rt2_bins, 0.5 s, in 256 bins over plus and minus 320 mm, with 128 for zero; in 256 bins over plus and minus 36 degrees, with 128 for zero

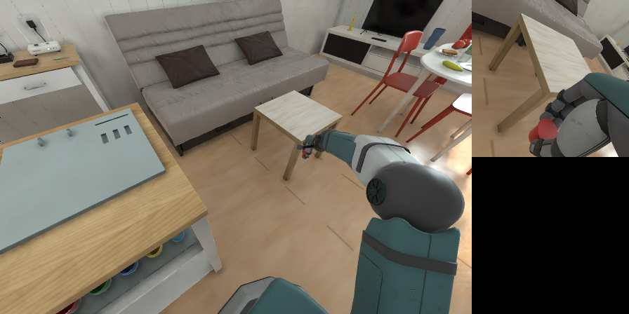R 615 399 603, 3 2 -100, 82 56 4, 22, tips 15 27 125, 22 65 125, 4 65 125. Base. Head 46 49. Camera -5 229 1212, 46 47 -75, 72 -70 0

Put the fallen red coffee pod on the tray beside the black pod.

0 128 128 147 128 128 128 235 128 128 128 128 128 128 128 128 128 128 128 128 128 128
